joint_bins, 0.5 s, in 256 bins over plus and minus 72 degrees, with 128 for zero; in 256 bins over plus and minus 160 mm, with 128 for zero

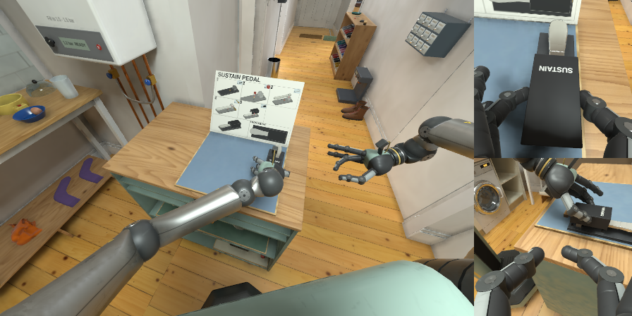R joints 102 83 -125 77 -67 74 90, 418 -438 148, 8 92 -38, 100 -8 0, 19, tips 0 -19 145, 23 102 129, 0 18 147, -23 102 129. L joints 42 -2 -75 91 -3 -71 148, 539 -246 69, 67 -37 -64, -49 -87 -1, 52, tips 0 37 145, 23 -79 145, 0 -33 146, -23 -79 145. Torso joints 789. Head -11 48. Camera 131 -19 629, 65 -13 -75, -20 -98 0

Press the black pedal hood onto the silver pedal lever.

128 128 128 128 128 128 128 39 128 128 128 128 128 128 128 128 128 128 128 128 128 128 126 127 129 129 128 75 128 128 128 128 128 128 128 128 128 128 128 128 128 128 128
